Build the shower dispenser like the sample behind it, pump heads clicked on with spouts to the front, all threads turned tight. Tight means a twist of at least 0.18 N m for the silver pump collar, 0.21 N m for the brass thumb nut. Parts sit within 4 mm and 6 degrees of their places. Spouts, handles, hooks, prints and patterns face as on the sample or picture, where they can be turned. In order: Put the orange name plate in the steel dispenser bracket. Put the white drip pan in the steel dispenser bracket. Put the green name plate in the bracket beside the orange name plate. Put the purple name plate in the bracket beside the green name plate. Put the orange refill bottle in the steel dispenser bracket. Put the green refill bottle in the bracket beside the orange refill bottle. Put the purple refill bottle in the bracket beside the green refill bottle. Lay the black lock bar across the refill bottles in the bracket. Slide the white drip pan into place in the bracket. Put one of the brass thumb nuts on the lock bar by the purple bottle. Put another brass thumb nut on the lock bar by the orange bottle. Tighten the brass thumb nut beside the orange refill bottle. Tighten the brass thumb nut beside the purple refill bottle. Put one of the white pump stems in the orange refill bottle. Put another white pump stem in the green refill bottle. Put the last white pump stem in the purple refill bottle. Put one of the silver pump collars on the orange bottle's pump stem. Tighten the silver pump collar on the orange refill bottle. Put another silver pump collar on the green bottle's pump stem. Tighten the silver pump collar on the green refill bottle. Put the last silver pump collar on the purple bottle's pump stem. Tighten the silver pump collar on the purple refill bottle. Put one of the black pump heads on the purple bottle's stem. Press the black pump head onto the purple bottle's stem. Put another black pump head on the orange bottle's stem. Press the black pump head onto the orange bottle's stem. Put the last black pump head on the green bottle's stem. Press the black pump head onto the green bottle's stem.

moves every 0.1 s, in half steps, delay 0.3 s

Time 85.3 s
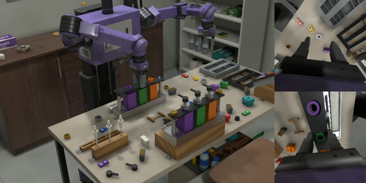C527 R493692639499600499440500580043e423603610 L590679718500600500596500472058e562641796

hold
R502502502
R499500504
R497500506
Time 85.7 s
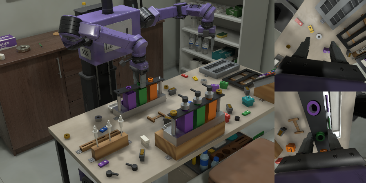C527 R493693639500600500440500580043e422604610 L590679718500600500596500472058e562641796

R493500503
R494500501
R492500499
R494498497
